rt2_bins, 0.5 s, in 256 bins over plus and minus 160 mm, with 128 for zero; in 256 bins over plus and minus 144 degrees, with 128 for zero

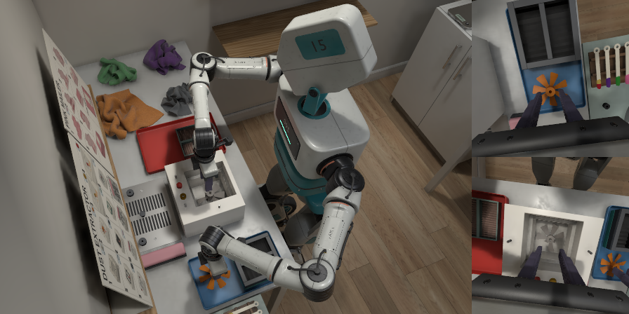R 418 4 140, 1 1 -100, -9 100 1, 44. L 460 291 64, 0 0 -100, -9 100 0, 44. Base. Camera 541 709 1386, -17 -52 -84, -96 26 3

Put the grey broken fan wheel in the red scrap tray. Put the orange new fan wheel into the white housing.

0 120 126 81 128 128 128 168 128 128 128 128 128 128 167 128 128 128
